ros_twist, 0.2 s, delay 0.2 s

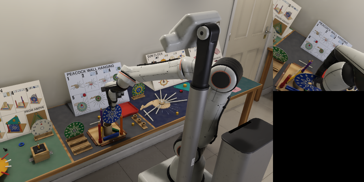R 513 135 240, 9 -1 -100, 99 -12 9, 0, tips 21 59 176, 23 76 178, 9 64 89, -14 61 79, -31 60 72. Base. Camera -440 625 923, 73 -49 -48, -55 -84 2

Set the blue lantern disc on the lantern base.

twist: {linear: {x: 0.004, y: 0.006, z: -0.148}, angular: {x: 0.00, y: 0.00, z: 0.00}}
gripper: {position: 0.000}
thumb: {thumb_x: 0.000, thumb_y: 0.000, thumb_z: 0.000}
index: {index_x: 0.000, index_y: 0.000, index_z: 0.000}
middle: {middle_x: 0.000, middle_y: 0.000, middle_z: 0.000}
ring: {ring_x: 0.000, ring_y: 0.000, ring_z: 0.000}
little: {little_x: 0.000, little_y: 0.000, little_z: 0.000}
cmd_vel: {linear: {x: 0.000, y: 0.000}, angular: {z: 0.00}}
